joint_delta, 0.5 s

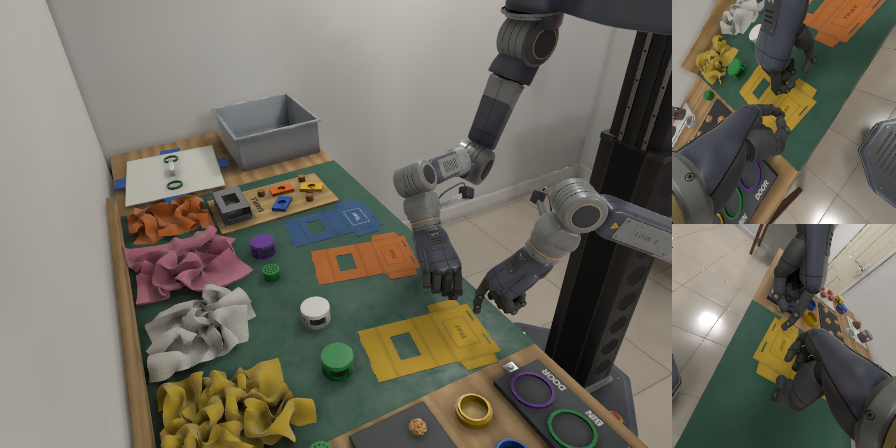R joints 0 26 -27 81 44 -78 -52, 454 48 857, 1 7 -100, 16 98 7, 13, tips 17 27 107, 17 67 108, 6 44 74, -10 40 66, -21 39 60. L joints 71 26 -87 115 27 -90 3, 388 167 886, -21 10 -97, -89 40 23, 0, tips 33 -78 95, 29 -110 121, 5 -40 64, -10 -37 59, -22 -38 54. Torso joints 626. Base. Camera 912 634 1523, -31 -77 -56, -91 41 -6

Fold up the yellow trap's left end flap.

R501499500501499500499501t500500500i500499500m500500500r500500500l500500500 L555482440476480544481500t500500500i500500500m500499500r500500500l500500500 T501 B500500500
